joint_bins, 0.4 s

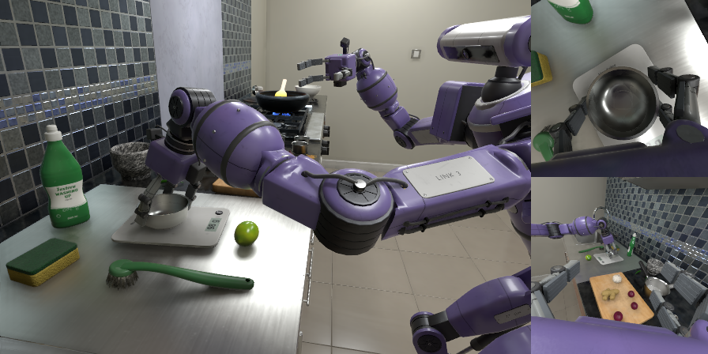R joints 37 70 45 109 -57 72 -26, 536 -302 297, 52 83 -17, 84 -54 -3, 128. L joints 99 56 -38 72 -115 87 19, 815 214 52, 40 -8 -91, -20 -98 0, 104. Torso joints 337. Camera 453 816 382, 20 -91 -36, -98 -22 1

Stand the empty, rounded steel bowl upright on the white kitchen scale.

128 128 128 128 128 128 128 255 128 128 128 128 128 128 128 254 128
